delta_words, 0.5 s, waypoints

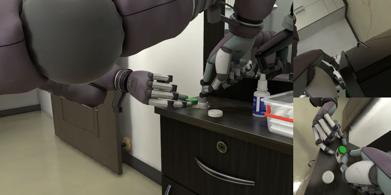R 167 140 563, 5 99 -14, -31 15 94, 0, tips 34 88 106, 29 114 141, 6 31 67, -9 30 62, -21 30 57. L 89 153 645, 98 21 1, -1 2 100, 34, tips 15 -7 140, 15 -77 141, 7 -35 79, -9 -32 70, -22 -32 63. Camera 789, -1 21 98, 100 4 0

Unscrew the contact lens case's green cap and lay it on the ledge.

R down 7 near 2 tipnear 2 tipright 1t500500500i501502499m500500500r500500500l500500500 L right 18 near 2 tipnear 1 open 1t500501500i500499500m500500500r500500500l500500500
